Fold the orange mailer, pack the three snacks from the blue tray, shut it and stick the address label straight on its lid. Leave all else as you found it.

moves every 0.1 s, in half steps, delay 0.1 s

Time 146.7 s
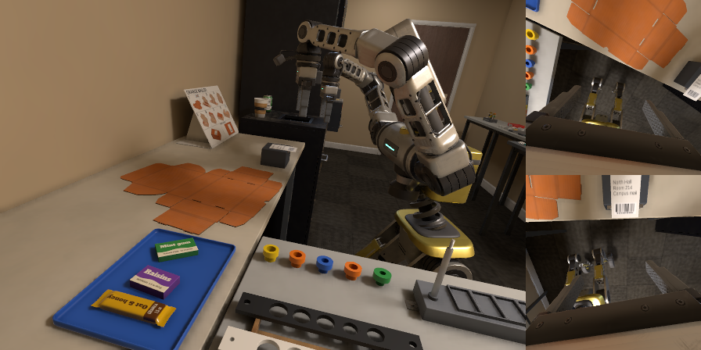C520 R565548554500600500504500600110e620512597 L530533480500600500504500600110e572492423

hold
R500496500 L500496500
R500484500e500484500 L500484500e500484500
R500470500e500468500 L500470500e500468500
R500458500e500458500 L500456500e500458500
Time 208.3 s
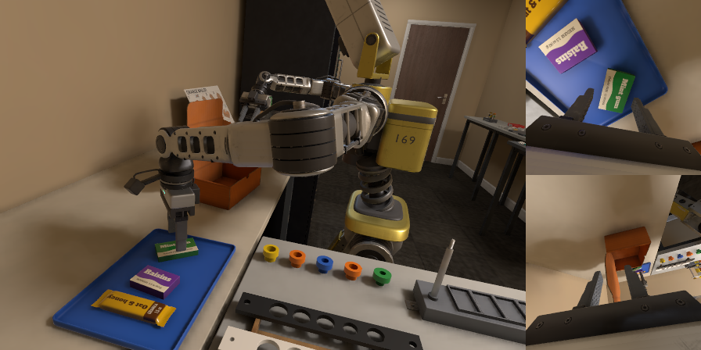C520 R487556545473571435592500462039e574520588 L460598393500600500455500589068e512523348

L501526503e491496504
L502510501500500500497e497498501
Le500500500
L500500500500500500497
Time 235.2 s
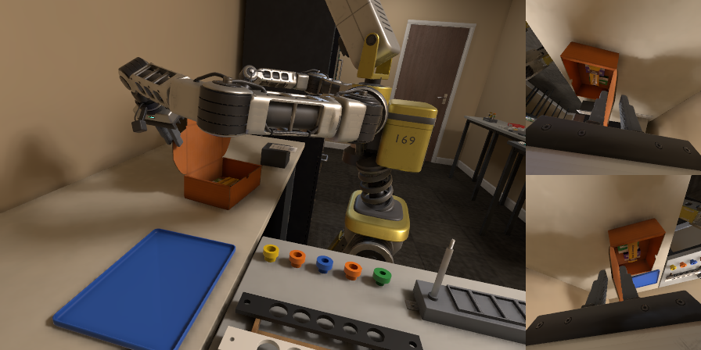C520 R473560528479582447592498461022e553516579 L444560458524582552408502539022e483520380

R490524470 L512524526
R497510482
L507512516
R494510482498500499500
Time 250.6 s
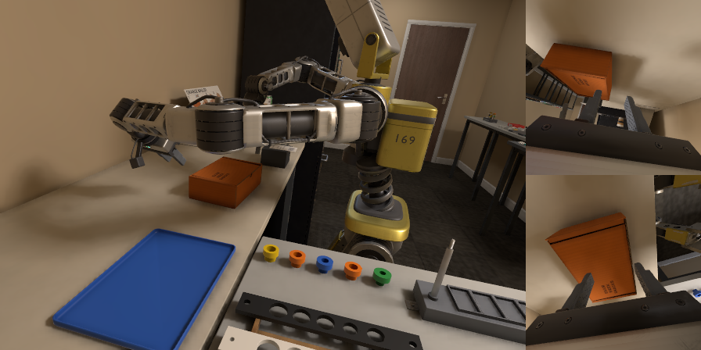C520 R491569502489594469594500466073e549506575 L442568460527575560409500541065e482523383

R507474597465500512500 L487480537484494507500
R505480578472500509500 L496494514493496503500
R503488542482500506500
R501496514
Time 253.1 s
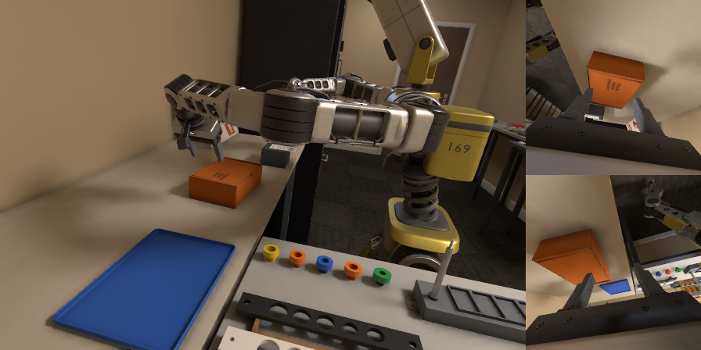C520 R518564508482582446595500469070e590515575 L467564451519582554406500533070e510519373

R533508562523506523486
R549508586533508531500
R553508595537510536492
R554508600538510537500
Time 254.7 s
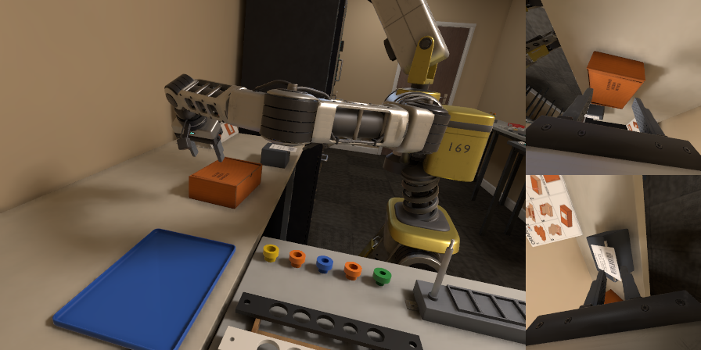C520 R547580568420557517556582488026e662533564 L467564451519582554406500533070e510519373

hold
R500500500
R498502499
R488512500500502500500
R477520503500504500500
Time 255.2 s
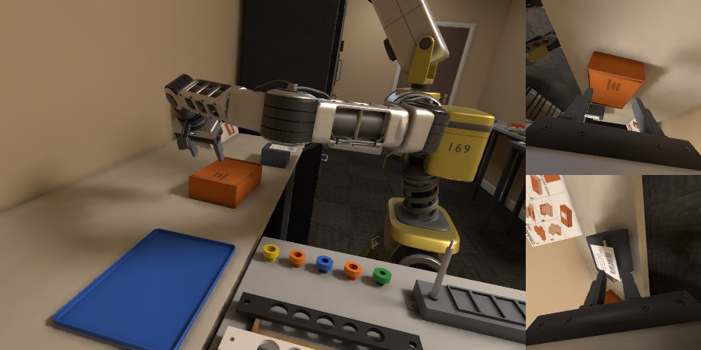C520 R547580568420557517556582488026e661533565 L467564451519582554406500533070e510519373

R473524502501504498500
R477520500500504500488
R484502500
R490488501500500500485
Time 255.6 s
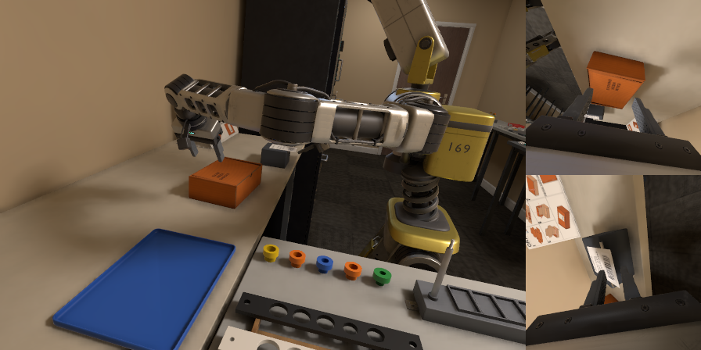C520 R542585568420557520555582486014e654534569 L467564451519582554406500533070e510519373

R496488500
R497496501
R491488507
R485470514
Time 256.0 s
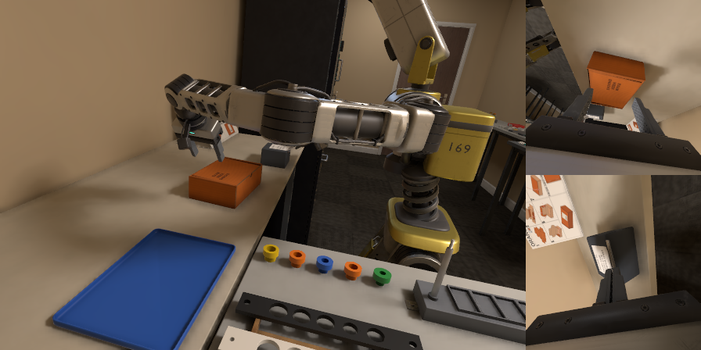C520 R541581569420556520555583487001e654533570 L467564451519582554406500533070e510519373

R478450522
R474434520
R476420513e483492509
R473414502500502500500e474496512
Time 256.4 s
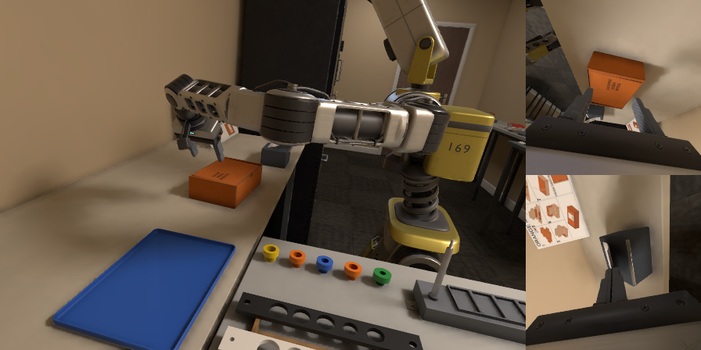C520 R536570572420557520556582486000e651530572 L467564451519582554406500533070e510519373

R452434476e444478527
R427462447501502503500
R417484424
R418496411501502503500
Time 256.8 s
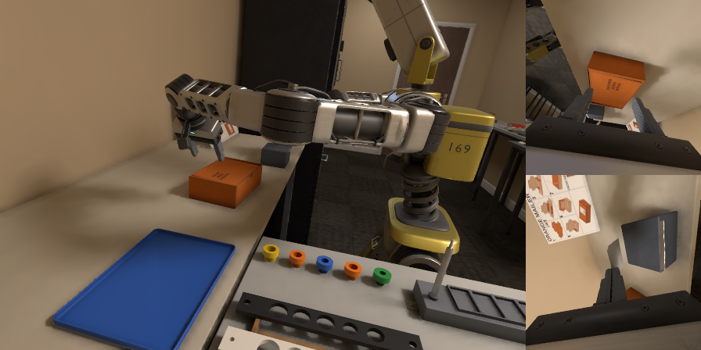C520 R524558565420557521555582486000e633521578 L467564451519582554406500533070e510519373

R427500400502504504500
R434500393
R447500386500502504500
R460500387500502504500e367470464
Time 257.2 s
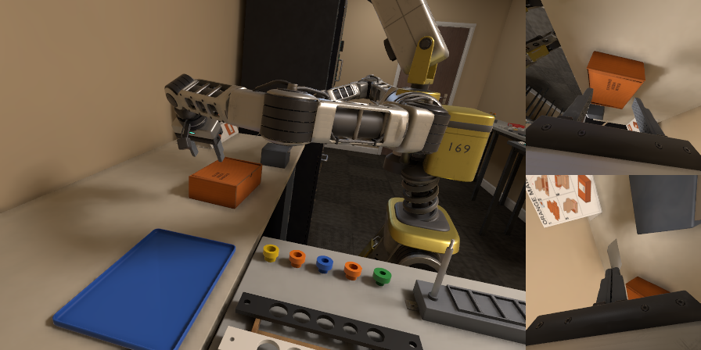C520 R509558544420555523553584486000e602512578 L467564451519582554406500533070e510519373

R473500390500502504500
R479498396
R477502402501502503500
R470502407501502503500e400494433
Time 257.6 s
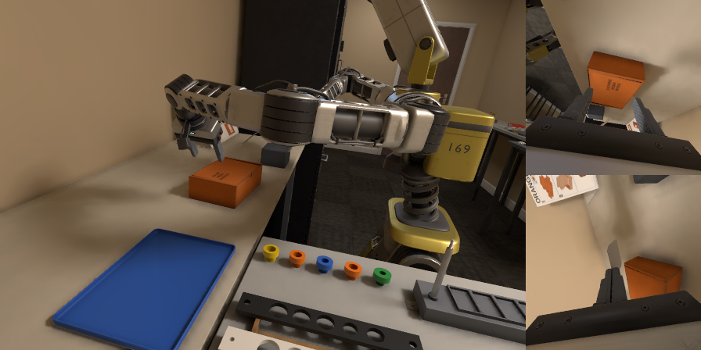C520 R503558522419553525550585485000e578508567 L467564451519582554406500533070e510519373

R457500409501502503500e407492425
R448500412501502503500
R447502417501502503500
R455504424
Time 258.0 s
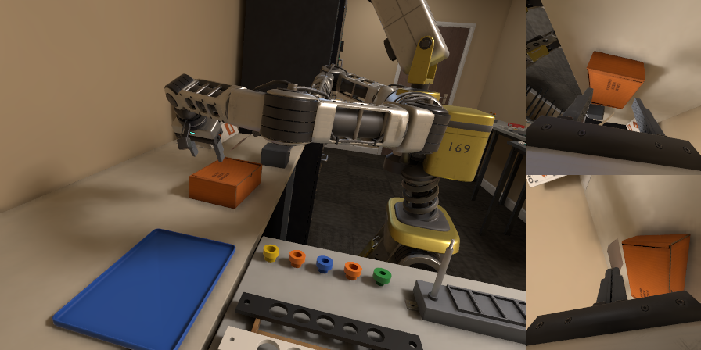C520 R493558503418551527548586484000e559509551 L467564451519582554406500533070e510519373

R464506432
R475510441499500502500
R482512452
R488512462
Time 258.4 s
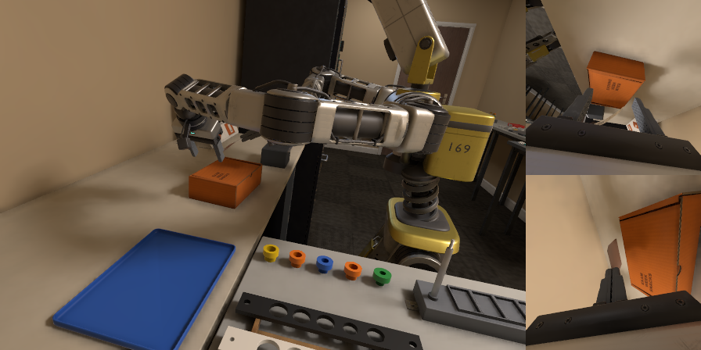C520 R486559489418550527547586484000e551511539 L467564451519582554406500533070e510519373

R494506480
hold
R500500500
hold
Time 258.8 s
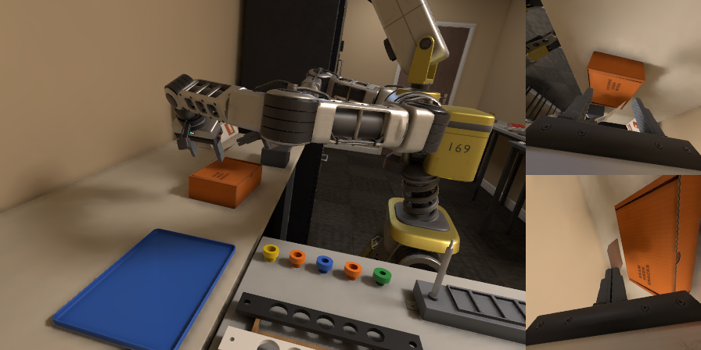C520 R485561485418550527547587484000e550512536 L467564451519582554406500533070e510519373

R500502500 L500502504500500500488
R501516498 L500508523
R501530498 L501514545500500500484
R501536498 L500520563500498500500
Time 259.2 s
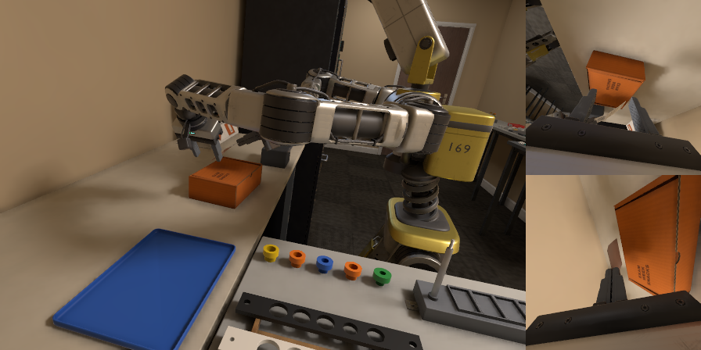C520 R485563485418550527547587484000e549514536 L467565454519582554406500533045e509520377

R501532498 L499522572500498500484
R504528498 L502524574500498500500
R505524499 L502524574500498500487
R508528498e497506493 L502526574
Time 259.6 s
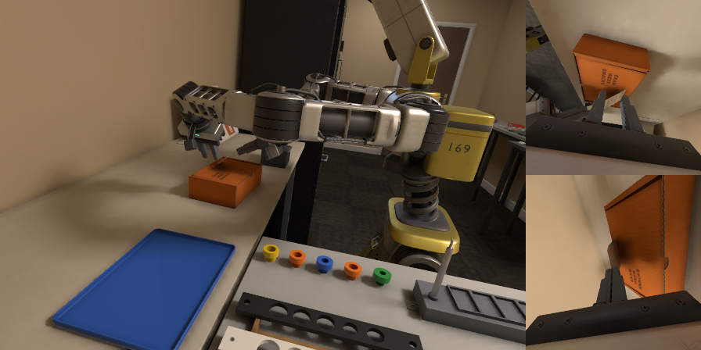C520 R485569484418550527547587484000e548518535 L467569469519582554405500532014e506522388

R508534498e496510491 L503528572502498501496
R508536498e495520492 L508532568e494512552
R508538498 L511534560
R507534497 L511530551
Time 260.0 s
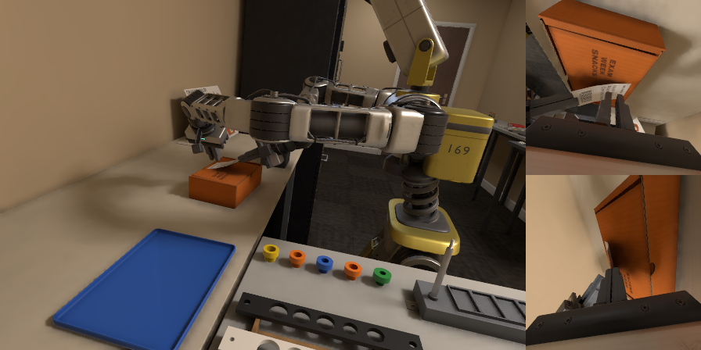C520 R487575484418550527547587484000e548520534 L468575482518582555405500531009e505525397

R505530499 L511530537
L506532520500500500500
L503536507
R500498500 L500524500
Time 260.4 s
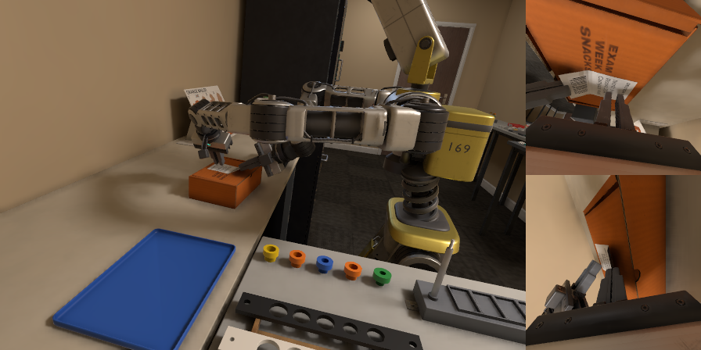C520 R488581484418550527547587484000e547523533 L470583490518582555405500531009e505529405

hold
R501498498500500500500 L498496499
L504484498
L530480490
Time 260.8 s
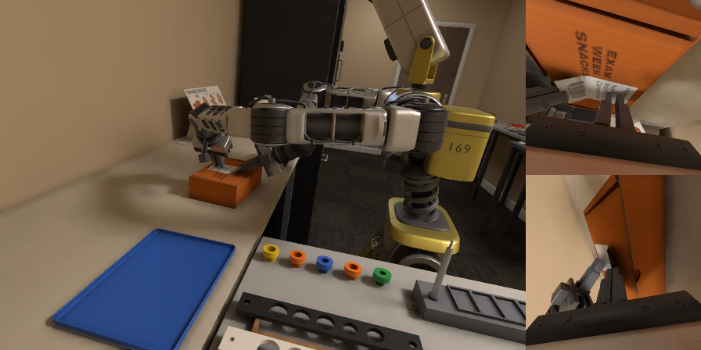C520 R488581484418550527548587484000e547523533 L470583490518582555405500531009e505528404

R500498500 L555490482
L544514485
L518528494
L503524499
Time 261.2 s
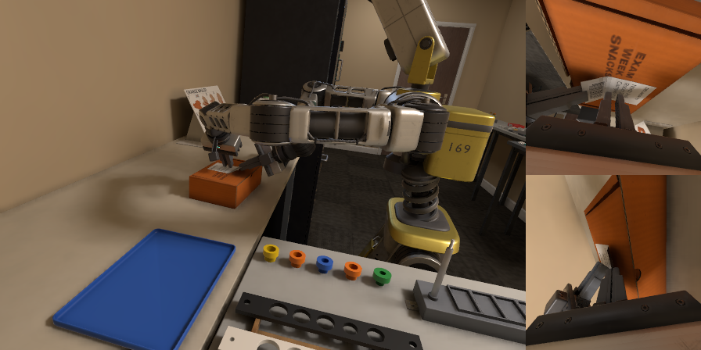C520 R488581484418550527547587484000e547523533 L478583488518582555405500531009e505528397

R498498499500500500514 L498512499
hold
hold
hold
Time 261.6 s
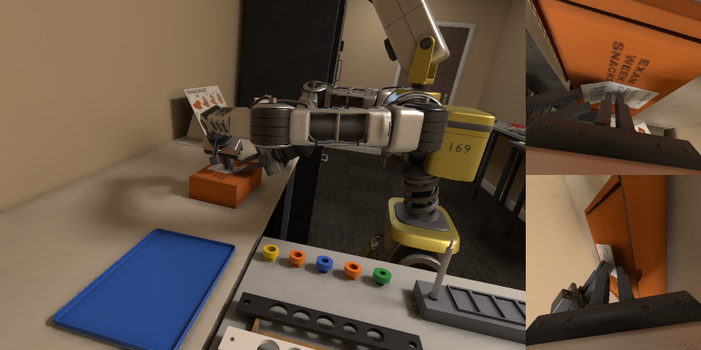C520 R488581484418550527547587484014e547523533 L478583488518581555405499532008e505528396

R504500498
R511500497
R520498494
R531494491497500489500
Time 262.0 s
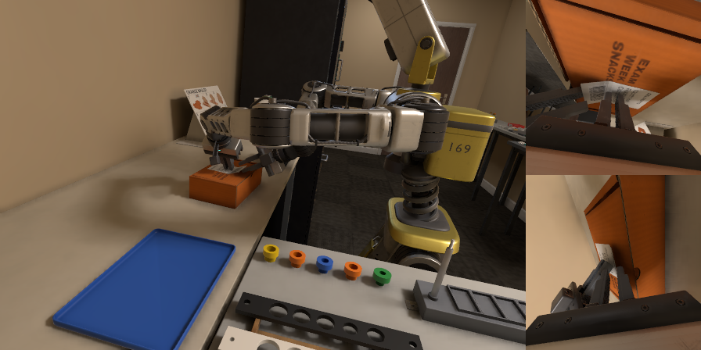C520 R490580483418550527547587484014e547523533 L478584488518581555405499532008e505528396

R538488488493500477500 L498508499
R537484489491500469500 L498496499
R533482492488500465500 L504482498
R531478500488500465500 L534478490
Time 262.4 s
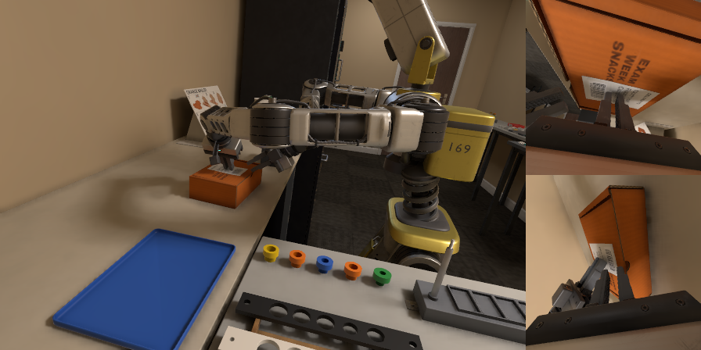C520 R497578481428565524561576480014e549519536 L478583488518582555405500532009e505527396

R527478505490500466500e510488515 L561490481e505476454
R517486503493500477500e509488517 L548514482
R505496503e505490508 L519532492
L503528499
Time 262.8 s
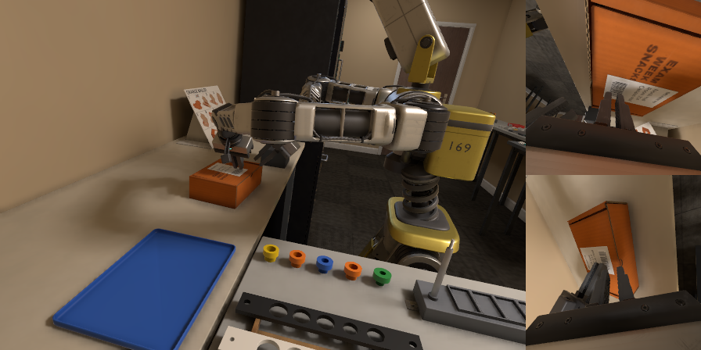C520 R502574481442579519575561475014e550517539 L487583485518582555405500531009e506526390

hold
hold
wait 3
R497502501
hold
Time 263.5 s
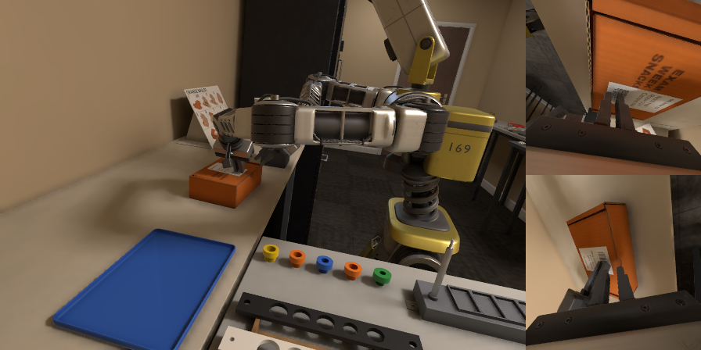C520 R502574481442579519575561475014e550516539 L487584485518581555405499531009e506526389

hold
hold
R492488525486496492510 L492484486498500499511
R485478552471492482522 L483458471498500499525
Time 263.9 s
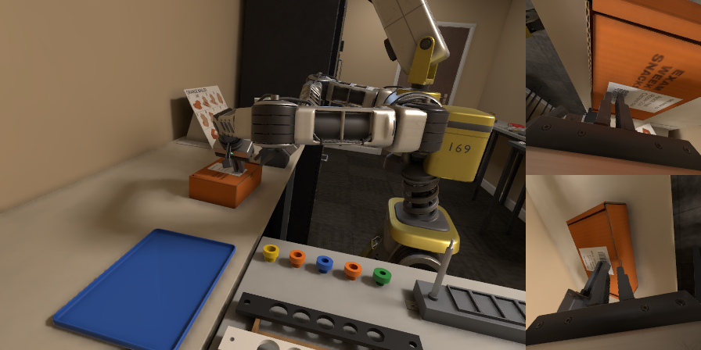C520 R501574483443581516577559474024e552516542 L487583483518582555405500531010e506525389

R482474573458490477500 L471442455
R482478580454488475513 L468446436500502500514
R480480584454488475500 L460456422
R479482585454488475512 L458464419500500500513
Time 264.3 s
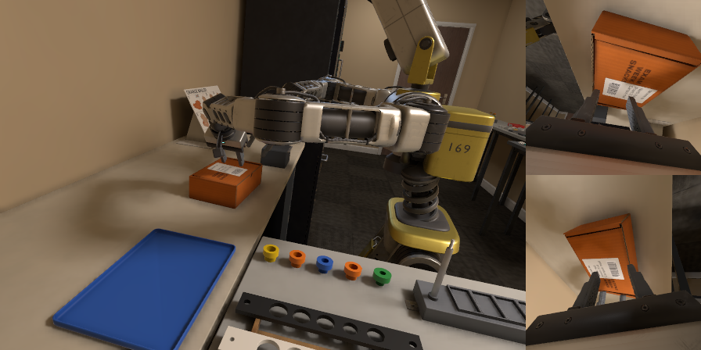C520 R497569499459590485587534465049e568519562 L480572471518582555405500532048e508522380

R481484586454488475500 L458468419
R482484585456488476509 L461470421498500499509e514486464
R485484575460488478500 L466472428e512486472
R489486561466488482500 L472476441e512490477
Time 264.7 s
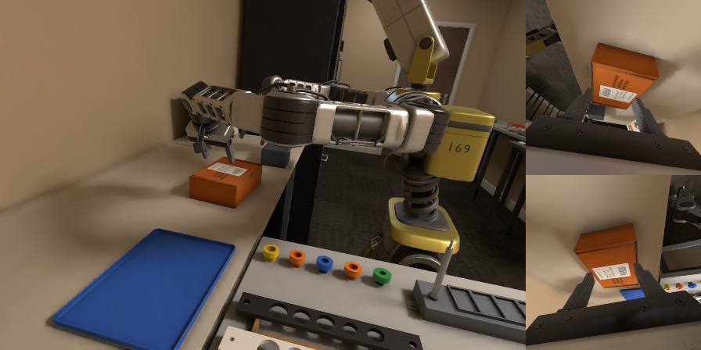C520 R494565517476585454594507466070e574525567 L472565455518582555405500531070e511519372

R494492534480492490500 L483488466
R497498510493498496500
R500500500 L500500500
hold
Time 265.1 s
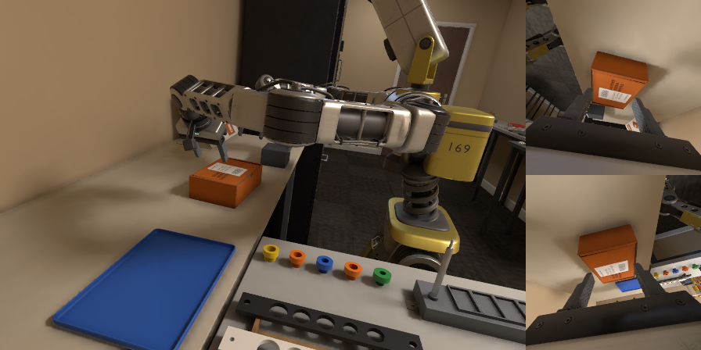C520 R493564522482582445595500469070e573527566 L469564450518582554405500532070e512519370

hold
hold
hold
hold
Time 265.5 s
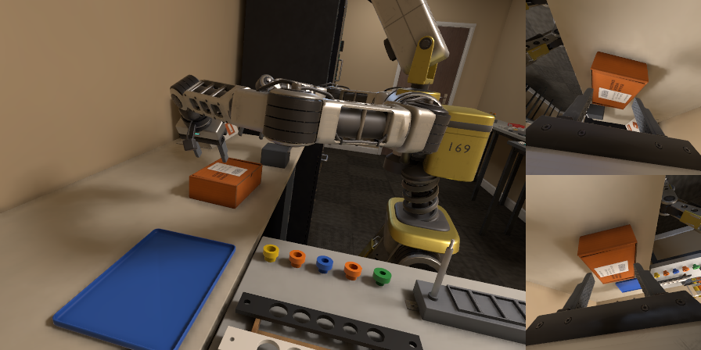C520 R493564522482582445595500468070e573526566 L469564450518582554405500532070e512519370

hold
hold
hold
hold
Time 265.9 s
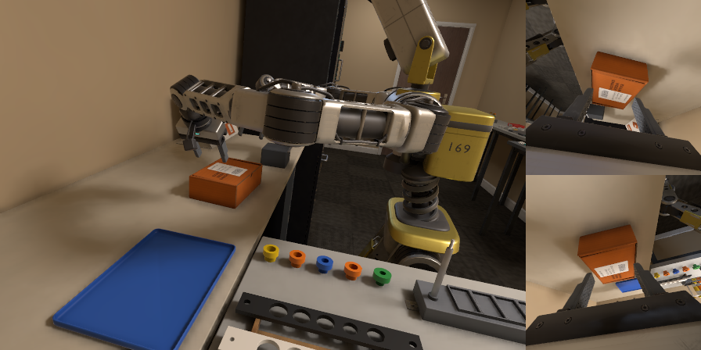C520 R493564522482582445595500468070e573526566 L469564450518582554405500532070e512519370

done
